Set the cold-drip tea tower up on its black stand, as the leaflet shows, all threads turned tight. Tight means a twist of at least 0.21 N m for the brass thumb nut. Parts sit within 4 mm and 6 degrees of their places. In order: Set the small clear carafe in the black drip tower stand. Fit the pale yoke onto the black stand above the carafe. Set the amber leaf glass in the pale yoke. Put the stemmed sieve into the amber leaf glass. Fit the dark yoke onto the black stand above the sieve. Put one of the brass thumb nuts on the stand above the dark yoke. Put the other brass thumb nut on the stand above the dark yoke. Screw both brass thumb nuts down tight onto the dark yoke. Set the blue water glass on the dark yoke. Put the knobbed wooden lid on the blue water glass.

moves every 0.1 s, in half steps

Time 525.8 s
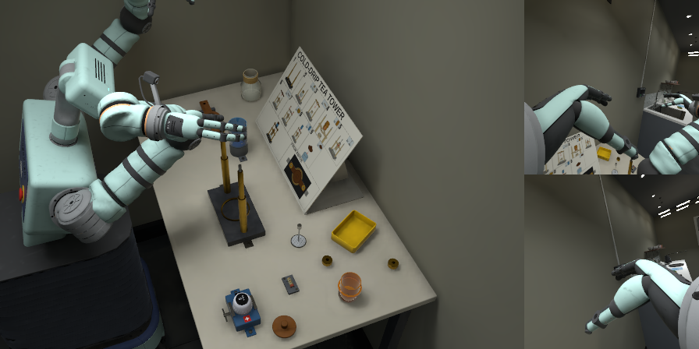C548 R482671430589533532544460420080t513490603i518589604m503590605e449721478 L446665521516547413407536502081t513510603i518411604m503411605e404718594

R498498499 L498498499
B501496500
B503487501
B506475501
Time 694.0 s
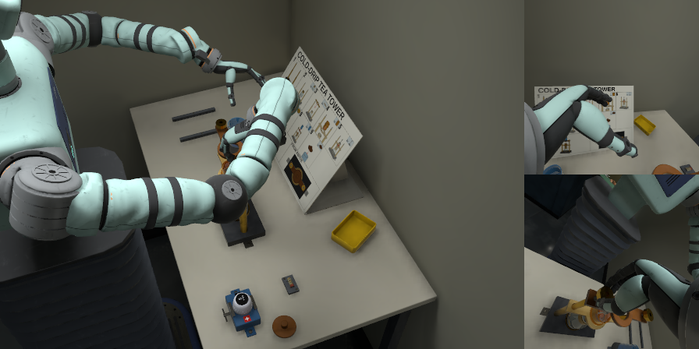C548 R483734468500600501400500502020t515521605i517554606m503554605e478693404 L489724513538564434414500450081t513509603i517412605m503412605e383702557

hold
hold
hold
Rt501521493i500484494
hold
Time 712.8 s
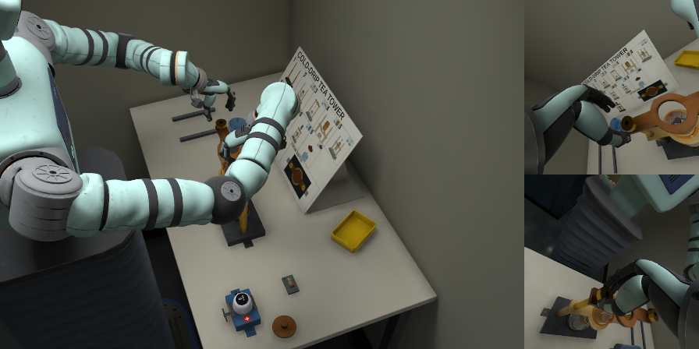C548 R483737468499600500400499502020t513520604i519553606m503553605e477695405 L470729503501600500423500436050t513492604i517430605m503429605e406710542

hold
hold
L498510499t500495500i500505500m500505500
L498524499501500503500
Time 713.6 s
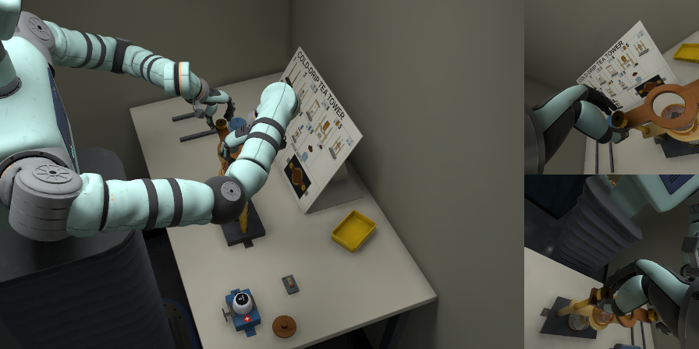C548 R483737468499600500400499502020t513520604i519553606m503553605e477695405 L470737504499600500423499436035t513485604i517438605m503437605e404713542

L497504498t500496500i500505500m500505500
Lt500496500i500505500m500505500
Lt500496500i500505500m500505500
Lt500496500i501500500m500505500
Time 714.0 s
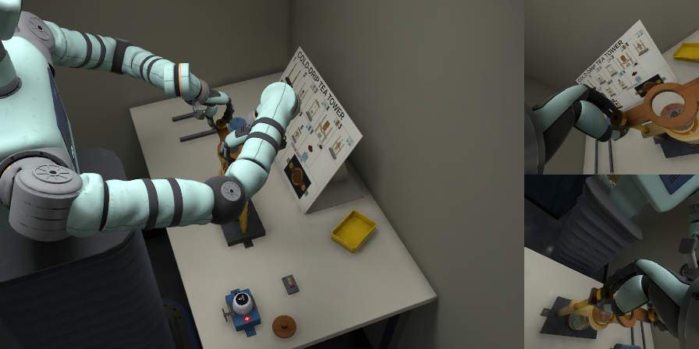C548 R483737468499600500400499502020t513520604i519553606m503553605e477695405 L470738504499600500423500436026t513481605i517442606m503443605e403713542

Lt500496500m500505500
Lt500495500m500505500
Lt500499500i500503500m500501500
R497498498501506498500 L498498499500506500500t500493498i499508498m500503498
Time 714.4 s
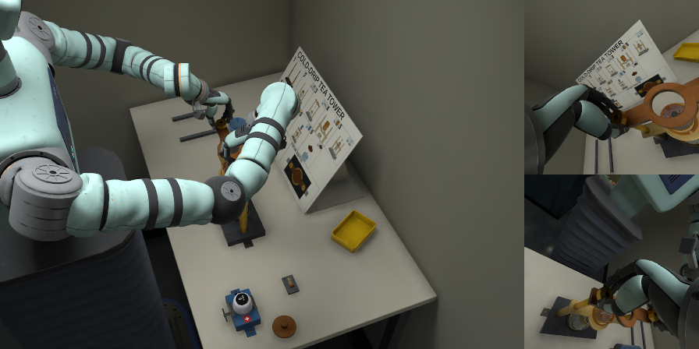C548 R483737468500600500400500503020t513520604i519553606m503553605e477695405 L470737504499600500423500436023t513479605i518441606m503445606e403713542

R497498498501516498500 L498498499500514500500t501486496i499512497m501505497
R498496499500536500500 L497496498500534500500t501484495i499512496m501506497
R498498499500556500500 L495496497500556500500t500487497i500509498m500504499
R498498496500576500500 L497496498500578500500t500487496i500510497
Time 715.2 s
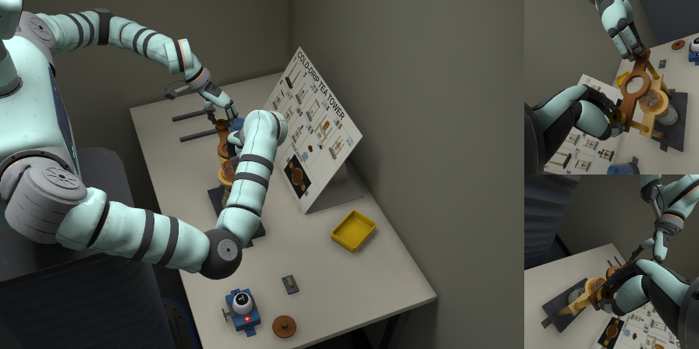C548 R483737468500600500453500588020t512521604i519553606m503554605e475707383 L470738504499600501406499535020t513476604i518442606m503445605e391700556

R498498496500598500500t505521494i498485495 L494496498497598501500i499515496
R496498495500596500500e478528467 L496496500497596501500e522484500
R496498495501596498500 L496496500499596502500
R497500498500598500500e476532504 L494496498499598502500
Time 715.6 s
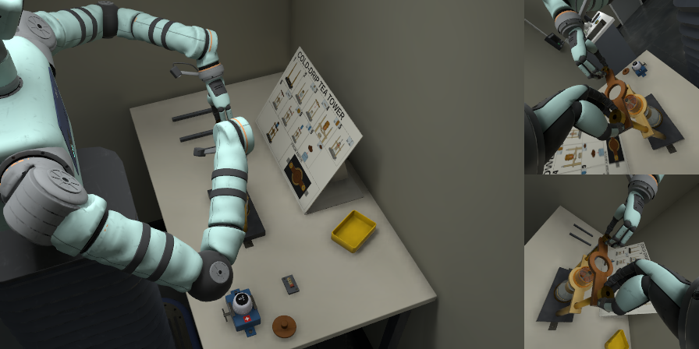C548 R483737468500600500523500597020t513522604i518555606m503555605e471713375 L470738504499600501453499588020t512476604i518442606m503444605e395696557

R497500498500598500500 L494496498497598501500
R497498498498596499500 L494496498500598500500
R497500498498596499500e460540562 L493496500500598500500
R497500498498598499500 L494496501499598502500t504485495m501509497
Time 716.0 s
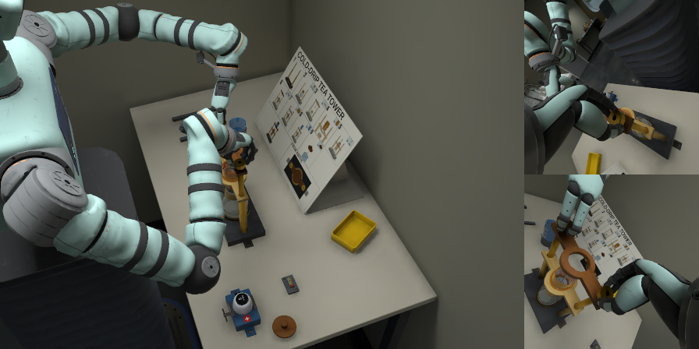C548 R483737468499600501577500564020t514522605i518555606m503554605e465720383 L470738504500600500515500599020t510476604i518443606m503444605e408694551

R495498497498592499500e454530580 L494496501500592500500
R494498498497558498500 L494494501502558501500
Rt501519494e494500520 Lt506483495i500512496
hold
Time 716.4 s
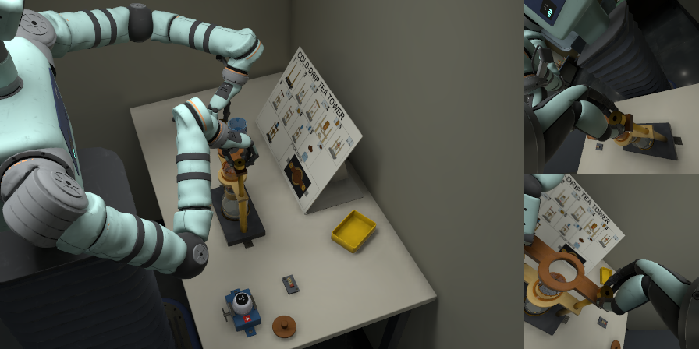C548 R483737468500600501597500525020t515522605i518555606m503554605e458725394 L470738504499600500555501583020t511477604i518444605m503445605e418691546

hold
L496496500500500500500
hold
hold
Rt500519494i499482494
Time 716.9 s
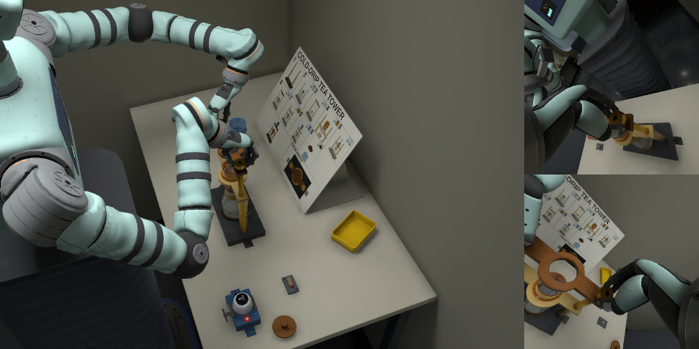C548 R483737468500600501597500525020t515522605i518555606m503554605e458725394 L470738503499600500555501583020t512477604i519444605m503446605e418691545

Rt500516495i499485495 Lt504485496i499510497m500506498
R496498500499496502500t500507498i499494498m500498499 L493496503500498500500t502494499i499504499m500502499
R496498500499492502500t501500500i499500500m500501500e522486488 L493496503501492498500t500501500i500499500m500499500
R496498500498474499500t500499500i499501500e538474470 L493496503503476499500
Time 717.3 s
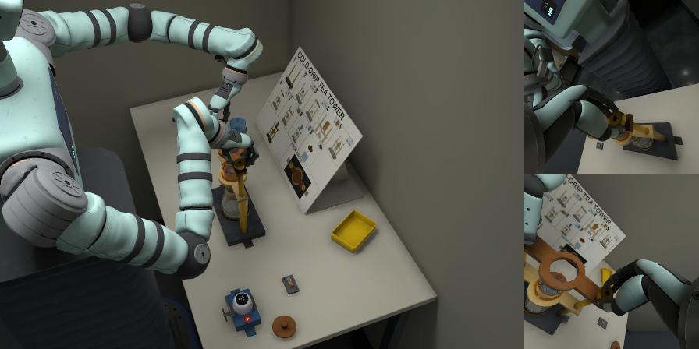C548 R483737468500600501596500528021t514521604i518556606m503555605e460723393 L470738504500600500553500585022t511478604i518443605m503445605e417691546

R496498500498454499500t500498500i500501500m500502500 L493496503502456501500t501502500i500498500m500499500
R497500498499432502500t500498500i500502500m500502500 L494496501500432500500t501502500i500498500m500498500
R497498498499412502500t500496500i500504499m500504500 L497498501500412500500t501504500i500496500m500497500
R497496498500402500500t499496500i500506499m500505500 L498498499500402500500t500503500i500498500m501498499
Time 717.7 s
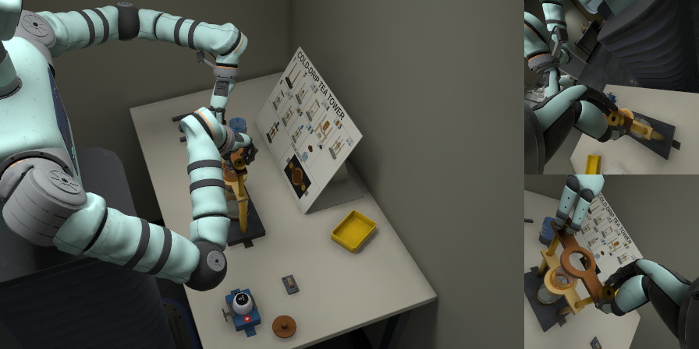C548 R483738468500600499572501569027t515519605i518559606m503558606e469715381 L470738504499600501508499600028t512481604i518440605m503441606e407694552

R499496497502400501500t498498500i500504499m501505500 L498496499500400500500
R502496497502400501500i500501500m501502500 L498496499500400500500
R502498497502400501500t499501500e519468489 L499498497500400500500
R502498497502400501500m500499500 L498498496500400500500e461504513
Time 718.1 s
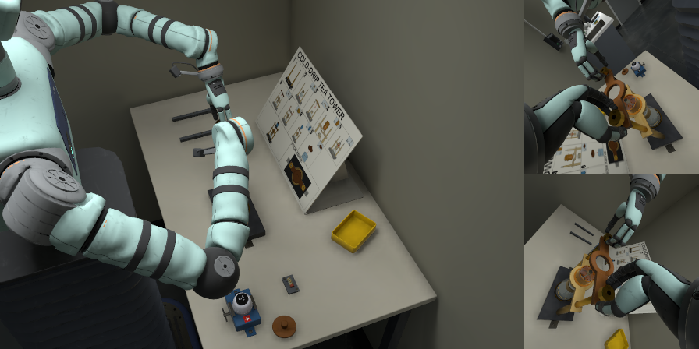C548 R483738468501600499514501599033t513517605i518563606m504563606e475707374 L470738504499600501446498584031t512483604i518439605m504439605e394693558

R501496498502400501500i499499500 L497496498501402498500
R498496499500400500500 L499496497501402498500
R498496499500400500500e512478567 L499496497501402498500m499501500e510536480
R498498499500400500500 L499496497499400497500
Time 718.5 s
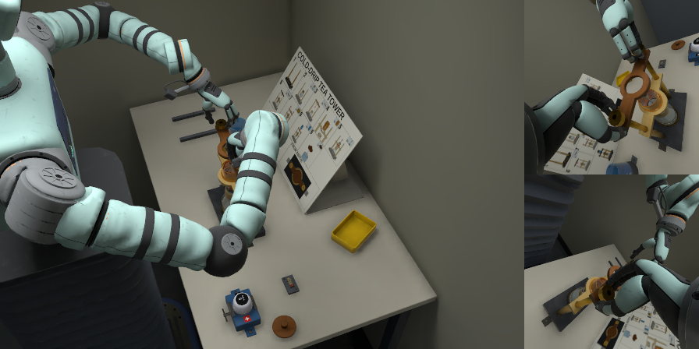C548 R483738468500600500435500576031t513518605i517562606m504562606e479702383 L470738504498600501401498516031t512483604i518439605m504440605e392698557

R498498499500400500500 L501498498501400498500m500501500
R498496499500400500500 L501498498503400499500
R498496499500404500500 L499496497503404499500m500499500
R498496499498436499500 L499494497503434499500
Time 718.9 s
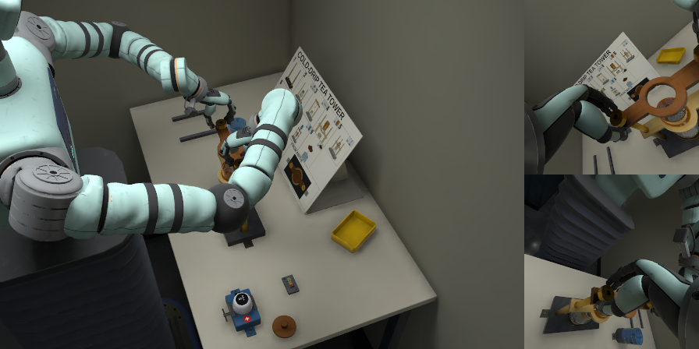C548 R483738468499600501401499511031t513518605i517561606m504562606e479693402 L470738504499600499417499445031t512483604i518439605m503440605e403707547

R497496498498474499500 L499496497503474499500
Lt501500500m500499500
hold
Li499500500
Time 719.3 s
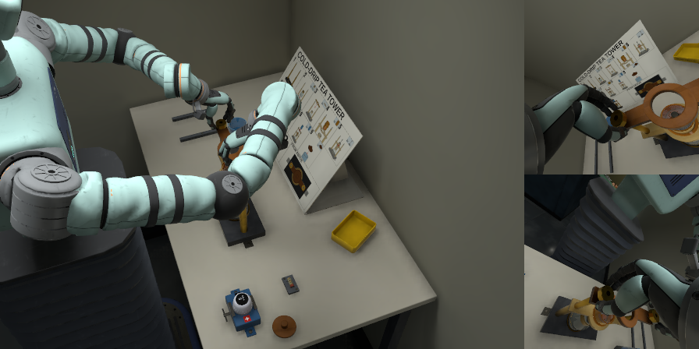C548 R483738468499600500400499500031t513518605i517561606m504562606e479692405 L470737504500600500423500436031t513483604i518439605m503439605e405708545

hold
Rt500505500i500493500m500495500 Lt500496500i500505500m500504500
R499498497501502498500m500494500 Lt500495500
Rt499505500i500493500m500494500 L499496497500502500500i500505500m500505500
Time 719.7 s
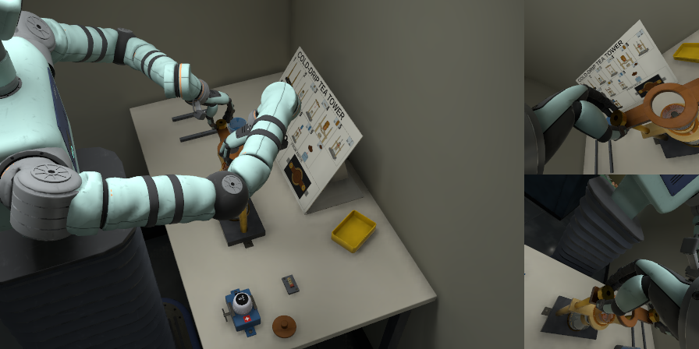C548 R483738468500600500400500500025t513520605i517558606m504558606e479692404 L470738504499600500423500436026t513480604i518442606m503442605e405708545

R497496498500504500500t499500500i500497499m500494500 L498496496500504500500t500496500i500501500m500505500
R498496499500506500500t500503499i500494498m500499499 L497496498500506500500t500501500m500505500
R499498497500510500500t501511497i500491497m500497498 L498498499500510500500m500502500
R499498497500520500500t502519494i500487496m500496497 L499498497500520500500t500494498i500507498
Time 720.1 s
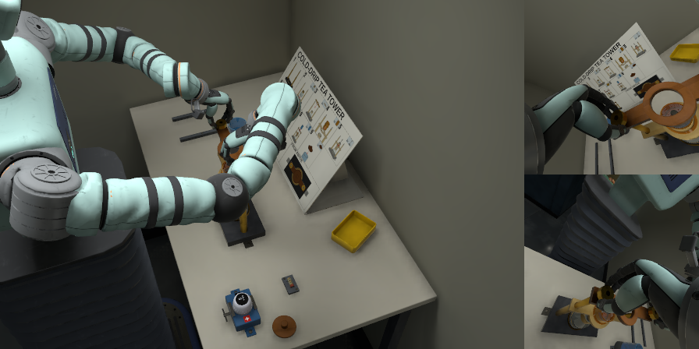C548 R483738468500600500400500505022t513521605i518556606m504556605e479693403 L470738504499600500420500440024t513480605i518442606m503445605e404707546

R499496497500536500500t502520494i499486496m500494498 L498496496500536500500t501486496i499511497m501503498
R498496496500556500500i499485496 L497498498499556502500
R498496496502580501500 L495498497499580502500t501488497m500504498
R498496496502594501500 L495496497498594499500t501487497i500511497
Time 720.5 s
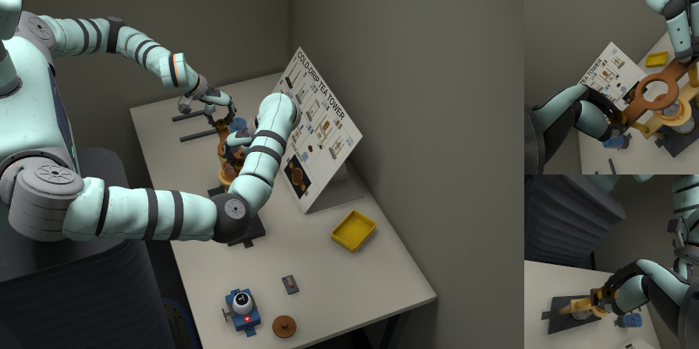C548 R483738468500600500411500545021t512522604i518556606m503555605e480697392 L470738504498600500403499477021t513477604i517443605m504445605e397703553

R498498496500598500500t503519494e490536423 L495496497498598499500t501485496i500513496m500505498
R497498498500598500500 L495496497498598499500t501484496i500515496m501506498
R498498496501598498500 L495496497497598501500
R498498496501596498500e485520453 L494496498499596502500
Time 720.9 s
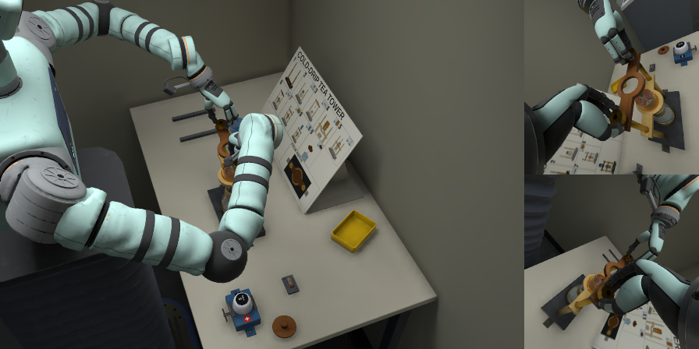C548 R483738468500600499465501594020t512522604i518556606m503555605e478703377 L470738504499600501413499549020t512476604i519442606m503444605e391694559

R498498496502596501500 L496498500499596502500e525490495
R497496498502596501500 L494498498499596502500
R497498498500596500500e485528509 L494498498499596502500
R498498499498596499500 L494498498499598502500
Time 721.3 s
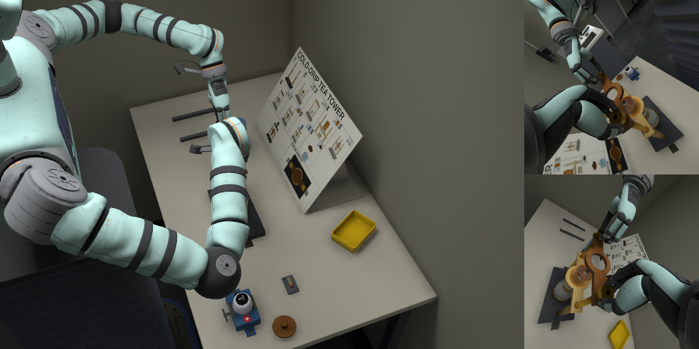C548 R483738468499600500536500593020t512523604i518556606m503555605e474708374 L470738504500600501466499594020t511476604i519442606m503444605e399692557

R497496501498596499500 L493496500499598502500
R497496501498598499500e472538563 L493496500499598502500t505485495i498515495m500508497
R497496501501598498500 L493498500501598503500
R497496501501582498500 L494496501502582501500
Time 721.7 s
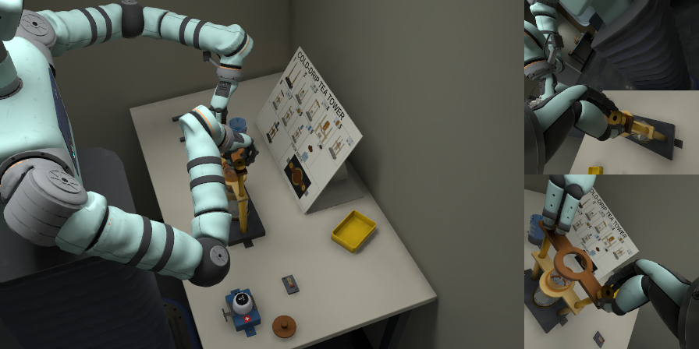C548 R483738468499600501589500546020t513522604i518556606m503555605e468716386 L470738504500600500538500593020t511477604i517444605m503445605e414690549

R497496501498544499500 L494496501502546501500
Rt503519494
hold
hold
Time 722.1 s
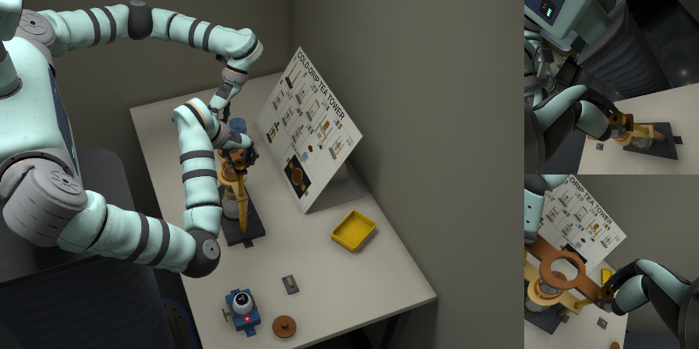C548 R483738468500600500596500528020t513522604i518556606m503555605e464719392 L470738503500600500556500583020t512478604i517444605m503446605e418689546

L497496501500500500500
Lt505482495i500513496m501505498
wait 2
L497498501500500500500
hold
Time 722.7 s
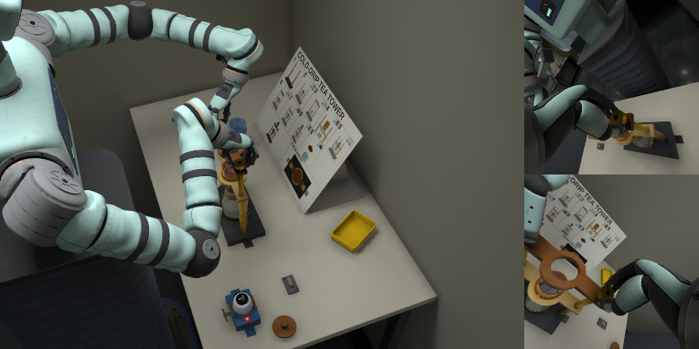C548 R483738468500600500596500528020t513522604i518556606m503555605e464719391 L471738503500600499556500583020t513477604i517444605m503446605e418689546

L496496500
hold
L497498501500500500500
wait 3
R498496499500496500500t503517495i499487495m500496498 L494496501502496501500t502485495i500513496
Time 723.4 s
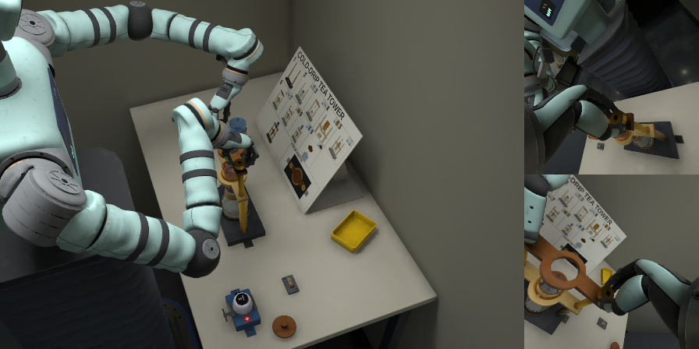C548 R483738468500600500596500528020t513522604i518556606m503555605e464719391 L471738503500600499555500583020t513477604i517444605m503446605e418690546

R497496498500490500500t502508498i500494498m500498499 L492496505503490502500t501493498i500506498m500502499
R497496498500472500500t499500500i500501500m500501500 L492496505501472503500t501500500i500499500m500499500
R496496500500452500500t499499500 L493496503500450500500t501501500
R496496500500428500500t499498500i500501500m500502500 L493496500500428500500t502502500i500498500m500499500
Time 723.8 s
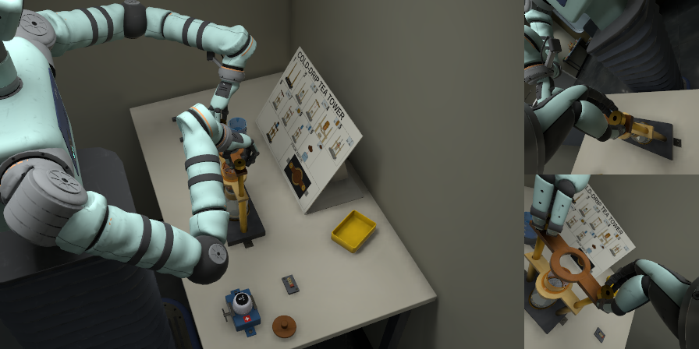C548 R483738468500600500585500553024t514520605i518558606m503556605e468716386 L470738504499600500530500595024t512479604i518442606m503443605e414690549

R496496500500410500500t499498500i500502500m500503500 L493498500500410500500t502502500i500498500m500499500
R498498496502402501500t499496500i500504500m500504500 L497498501501402498500t501503500i500496500m500498500
R499498497502400501500i500505499m500504500 L500496500501400498500i500497500m500498499
R500496496502400501500t500499500i500503499 L499496497500400500500t500502500
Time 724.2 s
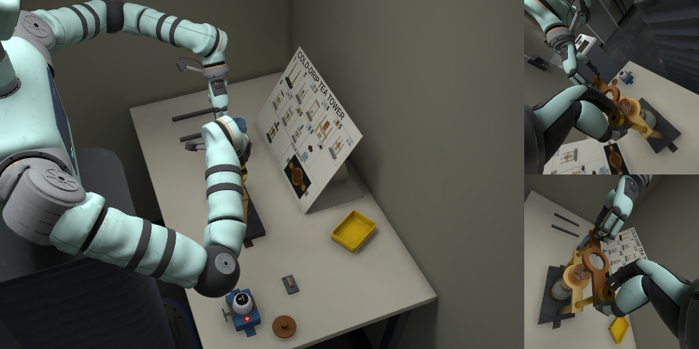C548 R483738468500600499527501596031t513517605i518562606m503560605e475707374 L470738504499600501459498591030t513482604i518438605m503439605e399692557

R502496497502402501500i500501500e517470496 L499498497500400500500
R501498498502402501500i500499500 L499498497499402497500e466500512
R500496500502402501500 L498496496499402497500
R498496499500400500500 L498496496501400498500
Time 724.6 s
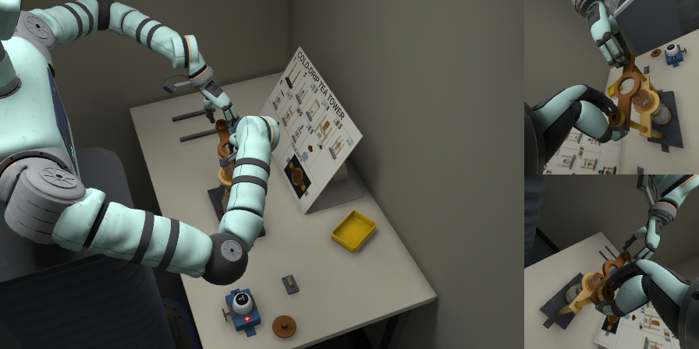C548 R483738468500600500455500589031t513518605i518561605m503561605e479701377 L470738504498600501408498539031t513482604i518438605m503440604e392691560

R499496497500400500500 L499496497501400498500i500501500m500500501
R499496497500402500500 L501496498501400498500
R498496499500402500500 L501496498501400498500
R498496499500400500500 L499496497501400498500
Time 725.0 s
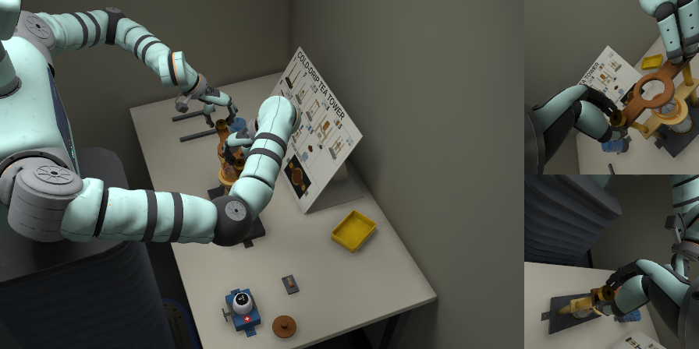C548 R483738468500600500406500535031t513518605i518561605m503561605e481695393 L470738504499600499406499466031t513482604i518439605m503439605e398699554

R498496499500408500500 L499496497503408499500
R498496499500444500500 L499496497504444500500m500499500
R497498498499480497500
hold
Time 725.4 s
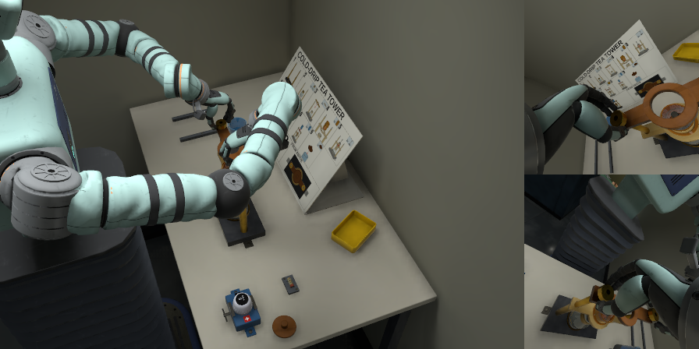C548 R483738468500600501400500500031t513518605i518561605m503561605e479690404 L470738504499600500423500436031t513482604i518439605m503439605e407703547

L498496496
L499496497500500500500
hold
Rt500505500i500495500m500495500 Lt500496500i500505500m500505500
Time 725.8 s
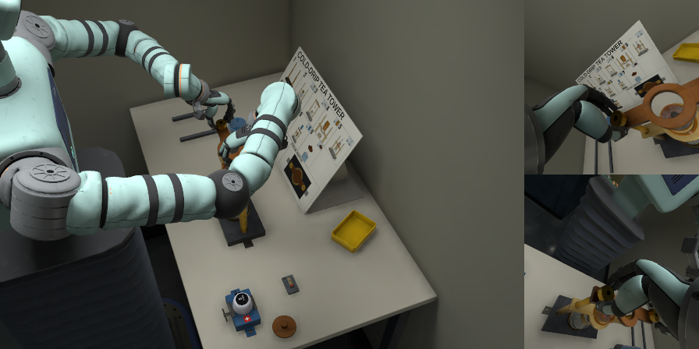C548 R483738468500600500400500500031t513518605i518561605m503561605e479690404 L470738503499600500423500436031t513482604i518439605m503439605e407703547

R499496497500502500500
R499496497500504500500t500505500i500495500m500495500 L497498498500502500500t499496500i500506500m500506500
R498498496500504500500t500504500i500499500m500495500 L497498498500504500500t499501500i500501500m500506500
R497498498500506500500t500502499i500497499m500499499 L497496498500506500500m500506500
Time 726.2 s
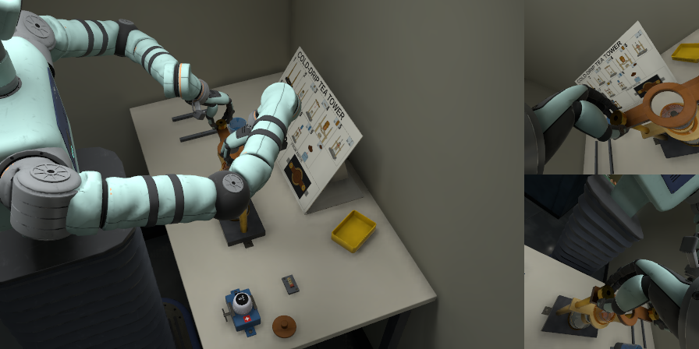C548 R483738468500600500400500502023t513522605i518558606m503557606e479691404 L470738504499600500422500437024t513480604i518443606m503445606e406703547

R498496499500510500500t501510497i500492498m500497498 L498496496500510500500t500499500i500503499m500501499
R499496497500522500500t501514496i499490497m501496498 L498498496500524500500t500492498i500508498m501502498
R498496496500540500500 L498498496500540500500t501485497i499512497m501505498
R497496498500562500500 L497498498500562500500t501484496i499513497m501506498
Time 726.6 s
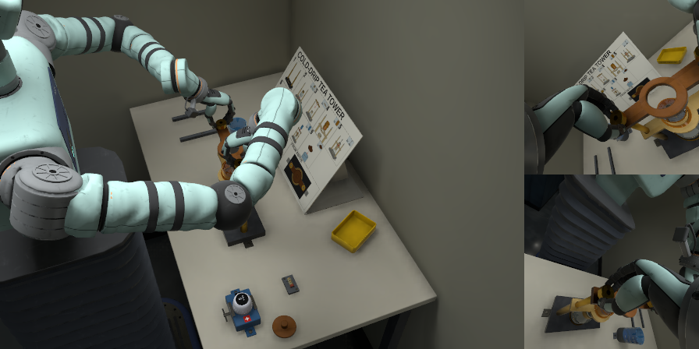C548 R483738468500600500402500520021t513523604i518557605m504556605e480692399 L470738504499600500412499452021t513479604i518444605m503446605e403702550

R497498498502584501500t502514496i499489497m500495499 L495496497499584502500t501488497i499510497m500505498
R498496496502596501500t502515496e495538419 L495496497499596502500t501487497i499512497
R498496496500598500500t502516495 L495498497498598499500t501486496i499514496m500506498
R497498498500596500500t502518495i499487497m500494498 L495498497498598499500t502484495i500515495m501507497
